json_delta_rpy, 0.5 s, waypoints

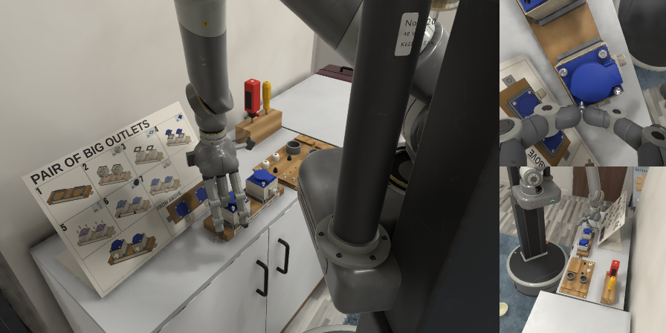R 348 351 92, 0 0 -100, -96 -30 0, 1, tips 0 -14 158, 30 100 174, 0 10 160, -30 100 174. Base. Camera -335 336 674, 81 -8 -58, -10 -99 -1

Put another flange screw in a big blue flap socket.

{"arm": {"position": {"x": 0.1, "y": -0.6, "z": -2.8}, "grip": 0.05, "thumb": {"thumb_x": 0.0, "thumb_y": -4.2, "thumb_z": 0.0}, "index": {"index_x": 0.0, "index_y": -0.4, "index_z": 0.2}, "middle": {"middle_x": 0.0, "middle_y": 4.2, "middle_z": -0.1}, "ring": {"ring_x": 0.0, "ring_y": -0.4, "ring_z": 0.2}}, "base": {"forward": 0.2, "left": 0.0, "turn_left": 0.0}}
